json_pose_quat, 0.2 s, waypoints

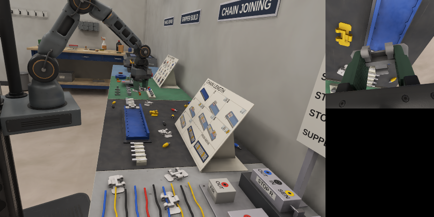R 498 -42 183, 0 0 -100, -99 -10 0, 42. Base. Camera 8 -1018 456, 52 79 -33, 85 -52 8
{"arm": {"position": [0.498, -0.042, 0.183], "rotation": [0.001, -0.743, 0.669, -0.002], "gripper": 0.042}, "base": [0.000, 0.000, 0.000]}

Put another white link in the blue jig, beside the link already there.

{"arm": {"position": [0.497, -0.033, 0.172], "rotation": [0.001, -0.832, 0.554, -0.001], "gripper": 0.032}, "base": [0.000, 0.000, 0.001]}
